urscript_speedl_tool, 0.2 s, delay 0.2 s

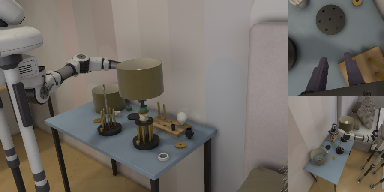R -66 643 1642, -17 94 28, 86 1 50, 30. Base. Camera 802, -3 35 94, 100 8 0

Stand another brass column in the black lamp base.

speedl(in_tool([-0.034, 0.160, -0.023, -0.24, 0.01, 0.63]), a=5)
rq_move(186)
set_base([0.000, 0.000, 0.00])
